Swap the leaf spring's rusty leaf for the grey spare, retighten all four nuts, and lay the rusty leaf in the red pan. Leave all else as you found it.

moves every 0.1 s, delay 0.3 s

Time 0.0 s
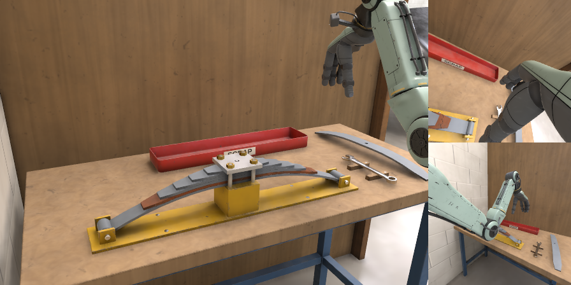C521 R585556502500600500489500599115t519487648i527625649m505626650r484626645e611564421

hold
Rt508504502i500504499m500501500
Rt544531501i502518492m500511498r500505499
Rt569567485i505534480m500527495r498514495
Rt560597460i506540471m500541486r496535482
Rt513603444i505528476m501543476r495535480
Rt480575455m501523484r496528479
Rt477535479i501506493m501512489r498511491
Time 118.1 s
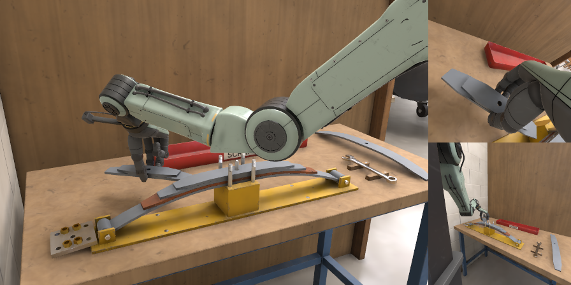C521 R460612478504600499528500596039t519527649i531584650m508585650r486551568e532556413

R501509499
R501505499
R501504500
R501501500
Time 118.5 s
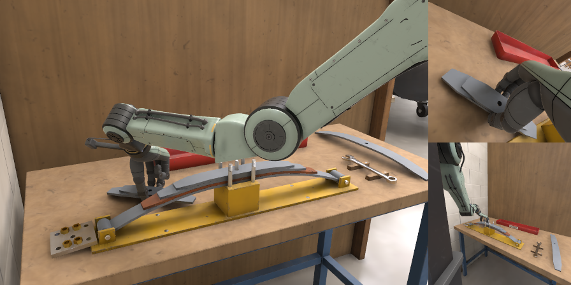C521 R459624478504600499528500596039t519527649i531584650m508585650r486551568e531556414

hold
hold
R500497500
hold
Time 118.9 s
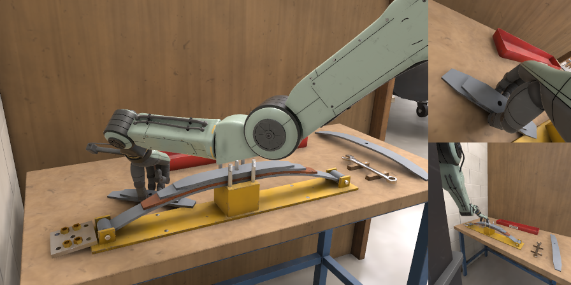C521 R460626478504600499528500596039t519527649i531584650m508585650r486551568e531556414

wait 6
Rt502528492
R501499500t501514497i499492498m500493497
Rt500499500i500501500m500500501
Rm500501500
hold
Rt500500499i500501500m500501499
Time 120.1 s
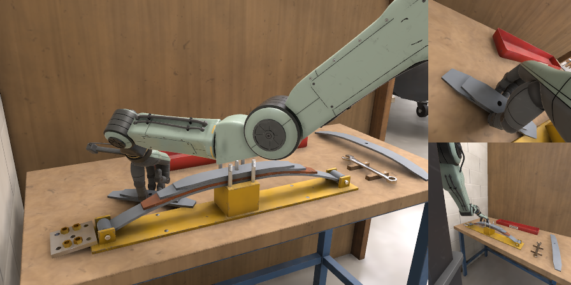C521 R460626479504600499528500596040t519526649i531585650m508585650r486551568e531556414

Rt500499500i500502500m500501500
Rt500496500i500506500m500505500r500499501
Rt500492500i500508499m500507499r500498506
Rt500491500i500509499m500510499r500497508
Rt500491500i500509500m500510500r500498508
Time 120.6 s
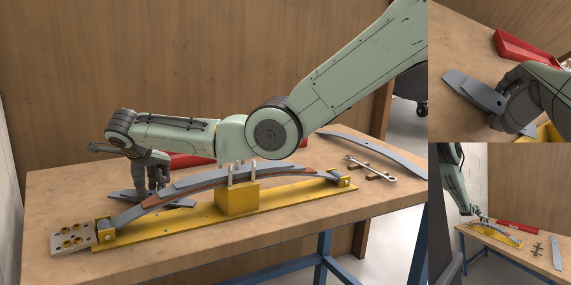C521 R460625478504600499528500596047t519523649i531589651m508588650r487551568e531556414

Rt500492500i500508500m500509500r500499506
Rt500495500r500500504
hold
hold
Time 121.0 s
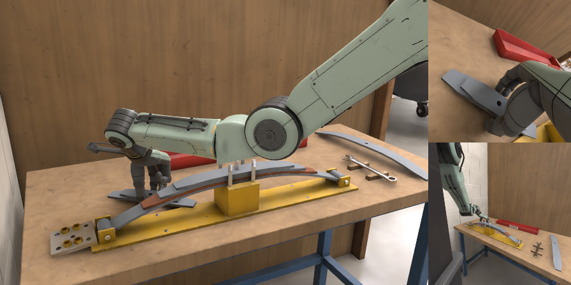C521 R460625478504600499528500596069t519512649i531600650m508600650r487548577e531556414

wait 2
R500496499
R499490499
R499486499
R500484500
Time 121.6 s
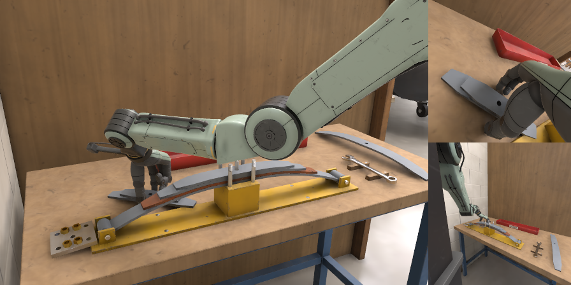C521 R460625478504600499528500596074t519510649i531602650m508603650r487548579e531556414

R500489500
R500495500
hold
hold
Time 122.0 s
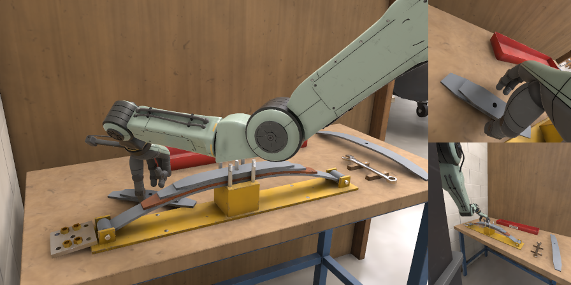C521 R460619478504600499528500596074t519510649i531602650m508603650r487548579e532556413

hold
Rt500499500i500502500
Rt500494501i499508502m500504501r500499507
Rt500486501i498514501m499512501r499505535
Rt501484500i497518499m498519500r498531559
Rt501484498i497511499m497518499r495573555
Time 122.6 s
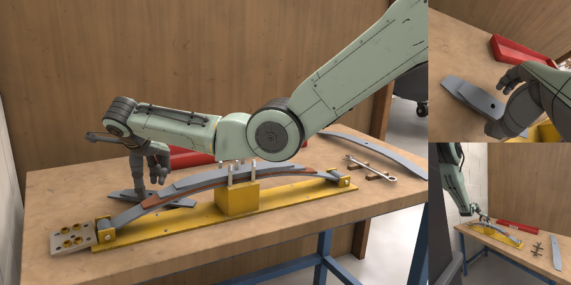C521 R460619478504600499528500596078t519508649i531606650m508604650r487548581e532556413

Ri498507498r498572529
Ri499503499r501540506
Rr501515498
Ri500502499m500499500r500503499
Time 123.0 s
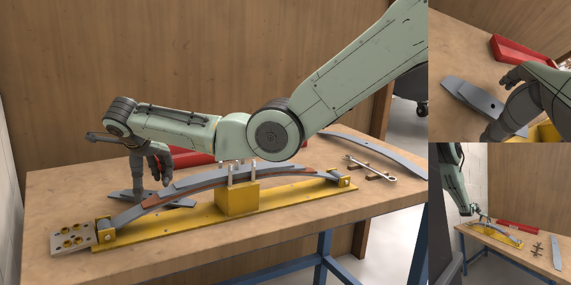C521 R460619478504600499528500596115t520488648i527622650m505624650r483610647e532556413

R501493500t500503501i500497500m500496500r500498499
R502483500t500507501i500494500m500492500r500492500
R507475499500498500500t500510501i500494499m500490500r500490500
R513472498500495500500t500511500i500495498m500489500r500490500
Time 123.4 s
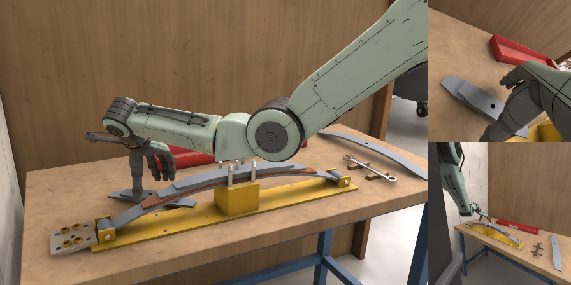C521 R460617478504600499528500596115t520487648i527619651m505624650r484622645e532557413

R518471497500494500500t499510500i500494499m500489500r500489500
R523471496500493500500t499510500i500492500m500489500r500495500
R526472495500491500500t500505500i500494500m500495500r500495500
R527473496500490500500t500504500i500495500m500496500r500497500
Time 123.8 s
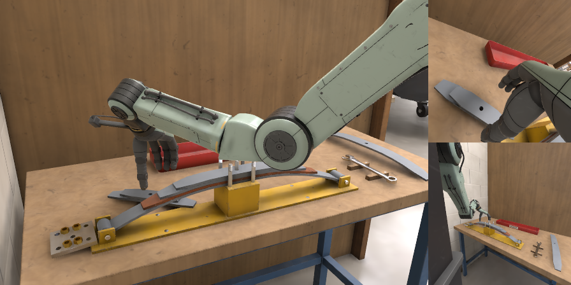C521 R465605477503600500522499597091t520501649i527611650m505611650r484609645e538562412

R530472496500490500500t500501500i501500500m500500501
R533470494500489500500t500507500i500496500m500497500
R537472493500487500500t500501500i500498500m500499500
R543480493500485500500t500502500
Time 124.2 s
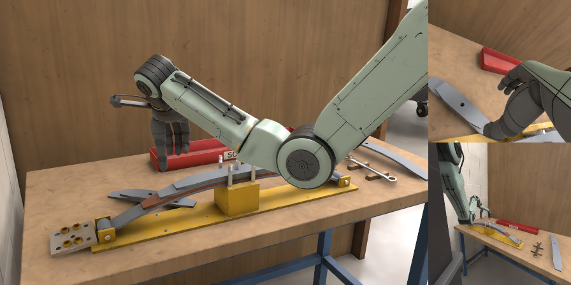C521 R477593476502600501508499600079t519507649i527605650m505604650r484604645e548570409

R548488492500483500500
R554494492500481500500
R556498492500481500500
R545499492500485501500
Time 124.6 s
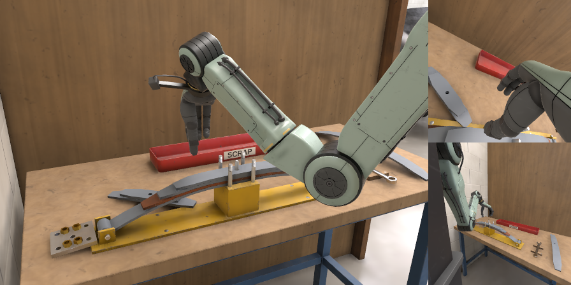C521 R495583472501600502485498599074t519509649i527602650m505603650r484604645e563577406

R531498494500489500500
R516503497500494499500
R507509500499497500500
R503512500499499500500
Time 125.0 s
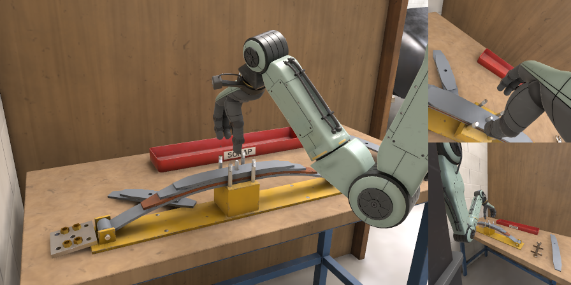C521 R515582469499600503462497593074t519510649i527602650m505603650r484604645e580583400

R501513500
R500515499
R500514500
R500508500
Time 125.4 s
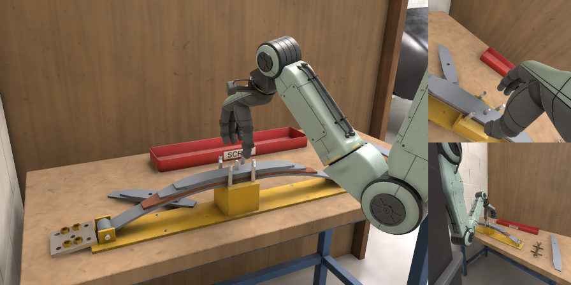C521 R517587469499600502460498592074t519510649i527602650m505603650r484604645e583584397

hold
hold
hold
R500506500t500503500i500496500m500496500r500496500
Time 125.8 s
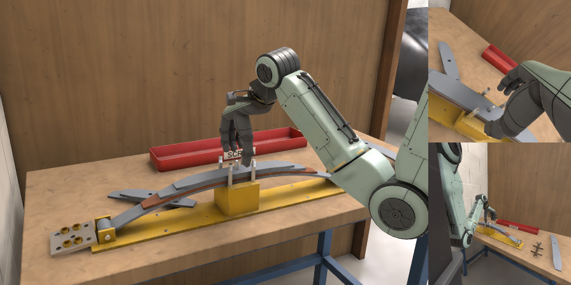C521 R517590469499600502460498592074t519510649i527602650m505603650r484604645e585584395

R500513500t500504500i500495500m500495500r500495500
R500518500t500504500i500495500m500495500r500495500
R500521500t500504500i500495500m500495500r500495500
R500519500t500504500i500495500m500495500r500495500
R500513500t500504500i500495500m500495500r500499500
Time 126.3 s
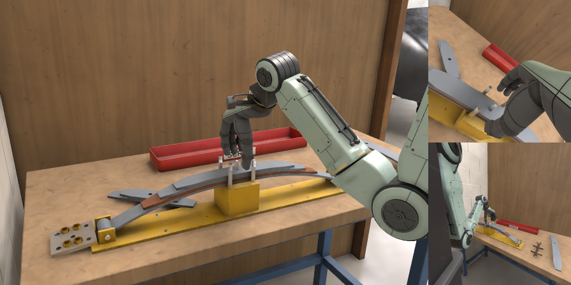C521 R517594469499600502460498592068t519512649i527599650m505599650r484600645e588585393

R500507500t500504500i500495500m500495500r500501500
Rt500504500i500495500m500495500r500501500
R500500499t500504500i500495500m500495500
Rt500504500i500495500m500495500
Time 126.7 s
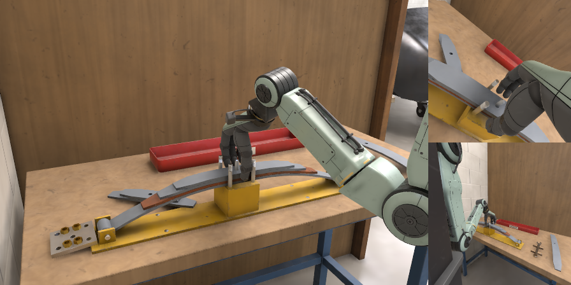C521 R517601469499600502460498592057t519517649i527593650m505593650r484597645e590585391

Rt500504500i500495500m500495500
Rt500504500i501500500m500499500
Rt500504500i500501500
Rt500504500m500501500
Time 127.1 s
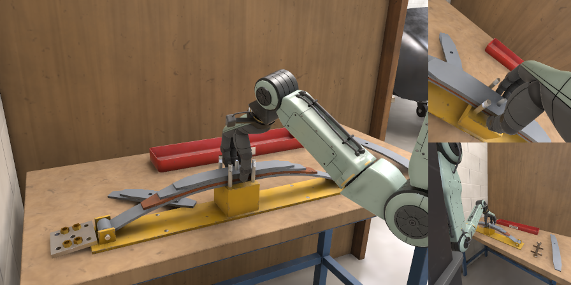C521 R517602469499600502460498592047t519522649i527587650m505587650r484598645e590585391

Rt500504500
Rt500505499i500495499m500497499r500499500
Rt501516497i500489498m500493498r500497500
Rt502526493i500483496m500490497r500495500
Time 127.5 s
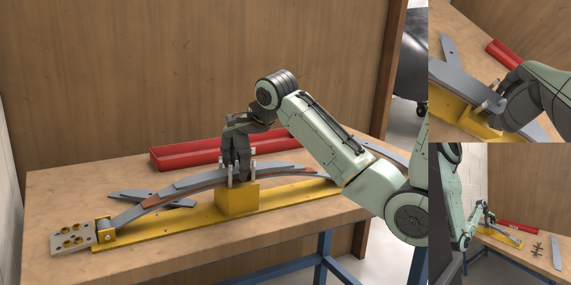C521 R517602469499600502460498592043t520526649i527588650m505588650r484598646e590585391

Rt502528492i500483496m500490497
Rt503529492i500482496m500489497r500495499
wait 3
Rm501490497r500508500
Rr500512500
Rr501513500
R500500500r500505500
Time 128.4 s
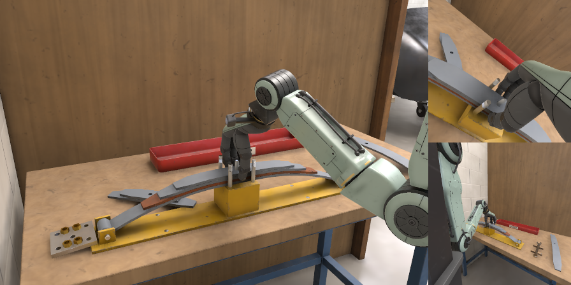C521 R517602469499600502460498591039t520527649i527585650m505586650r483597645e590585391

Rr500498500
Rr499495500
Rr500496500
hold
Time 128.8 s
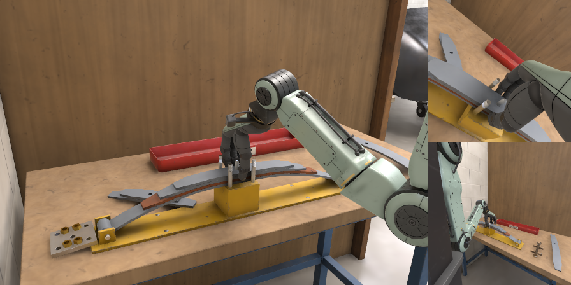C521 R517602469499600502460498592039t520528649i528585650m505586650r484609645e590585391

hold
R500498500
R500495500
R500493500
R500491500
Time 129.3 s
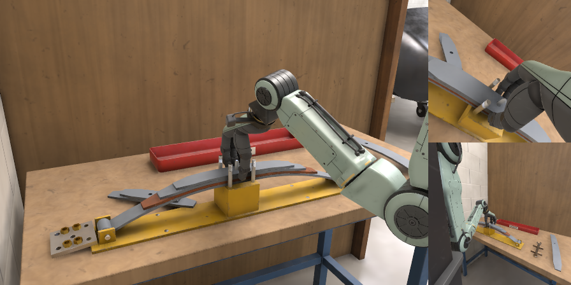C521 R517602469499600502460498592039t520528649i528585650m505586650r484604645e590585391

R500488500
R500484500
R500478500
R500475500
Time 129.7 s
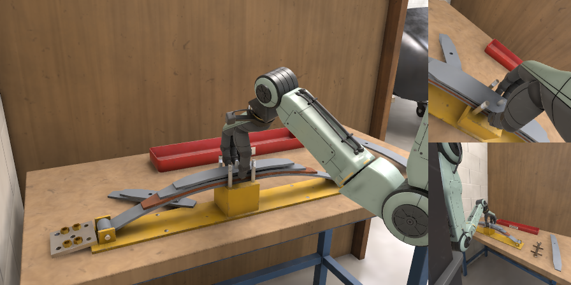C521 R517600469499600502460498592039t520528649i528586650m505586650r484604645e589585392

R500475500
R500476499
R500480499
R501485500
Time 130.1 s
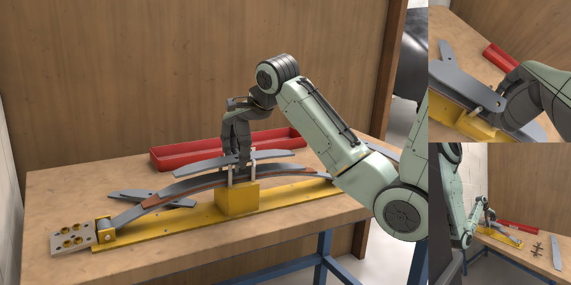C521 R517591469499600502460498592039t520528649i528586650m505586650r484604645e585584395

R501491500
hold
R500497500
hold
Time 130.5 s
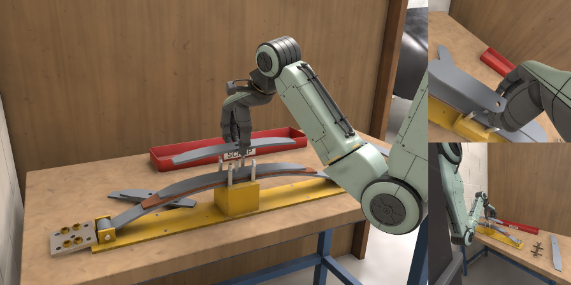C521 R517584469499600502460498592039t520528649i528586650m505586650r484604645e582583398

R500497501
R498497508500502500500
R496497518500504500500
R493496531500507500500
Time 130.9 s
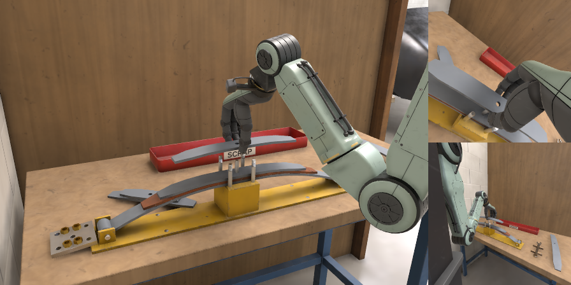C521 R517584469499600502460498592039t520528649i528586650m505586650r484604645e582583398

R491497542500510501500
R489500548500512501500
R489507548501512501500
R490518542501510501500
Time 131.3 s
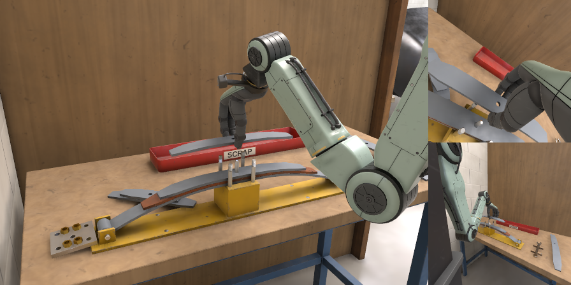C521 R514584482499600502470498595039t520528649i528586650m505586650r484604645e575581406

R493530535501509501500
R495539527501507501500
R496545520501505501500
R496545516501504501500
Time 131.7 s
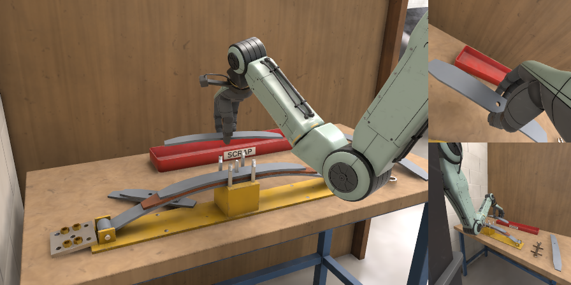C521 R509592501498600501485499599039t520528649i528586650m505586650r484604645e569577415

R497543514501504500500
R498538509502503500500
R499531504
R500520501
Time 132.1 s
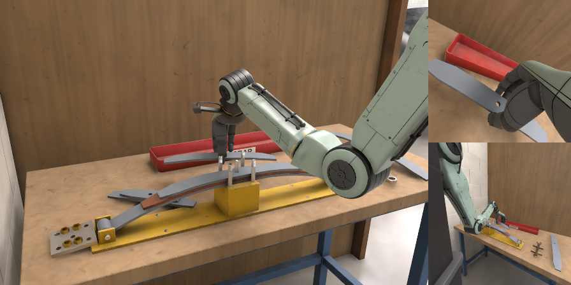C521 R507613510498600501492499600039t520528649i528586650m505586650r484604645e570576416

R501511499
R501507499
R500506499
R500502499
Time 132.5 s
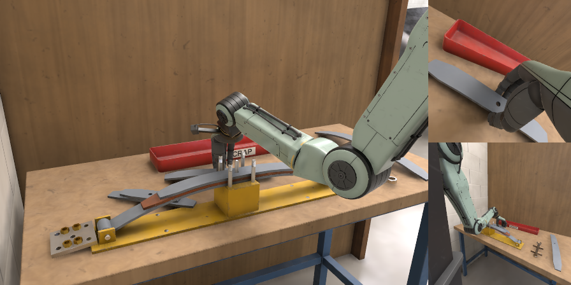C521 R507624511498600502493498600039t520528649i528586650m505586650r484604645e570577415

hold
hold
R500502499t501515497i500491498m500495498
Rt500501500i500499500m500499500
Rt500499500i500501500m500501500r500501500
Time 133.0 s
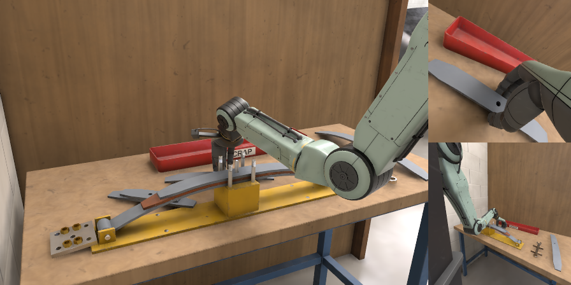C521 R507625511498600503493497600039t520528649i528586650m505586650r484604645e571577415

hold
Rt500499500i500501500m500501500r500502500
Ri500501500m500501500r500502500
Rt500495500i500505500m500505500r500505500
Rt500490500i500509500m500509500r500508500
Rt500485500i500510500m500510500r500510500
Rt499481500i499510500m500510500r500511500
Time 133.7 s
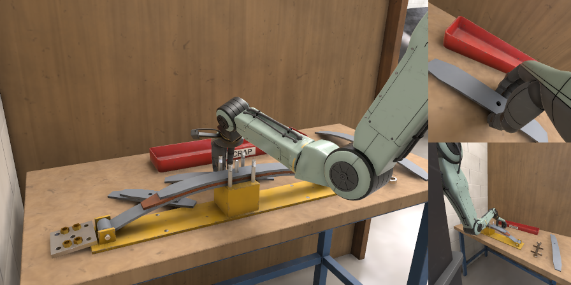C521 R507626511498600503493497600044t520526649i528589650m505589650r483606645e571577415

Rt499483499
Rt499487499r500503500
Rt500493499r500499500
Rt500498500r500498500
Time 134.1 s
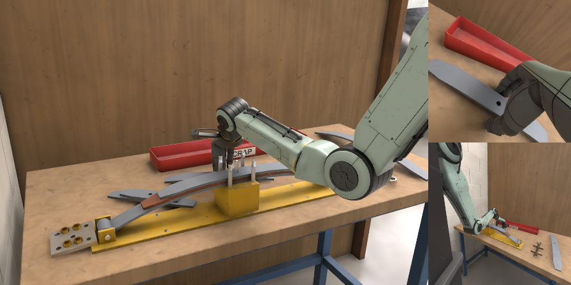C521 R507626511498600502493497600072t520510649i527601650m505601650r483619646e571577415

Rt500501500r500497500
Rt500503500r500497500
Rt500505500r500497500
Rt500506501r500497500
Rt500506501
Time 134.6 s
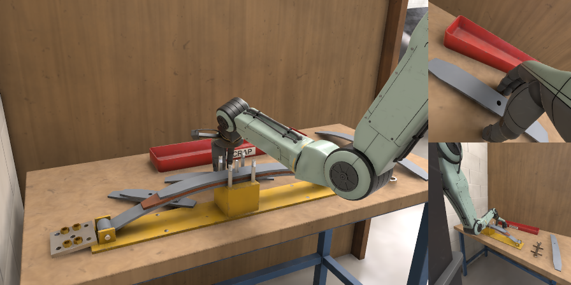C521 R507626511498600503493497600082t519502648i527602650m505603650r483617645e571577415

Rt500506501r500497500
Rr500497500
Rt501505500r500497500
R500495500r500497500
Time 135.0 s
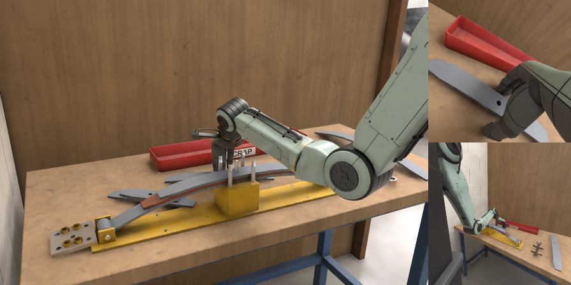C521 R507626511498600502493497600076t519508649i527602650m505603650r484613645e571577415

R500485500r500497500
R500470498t500499500r500497500
R501454493500499500500
R503448488500497500500r500497500
R504451485499496500500r500497500
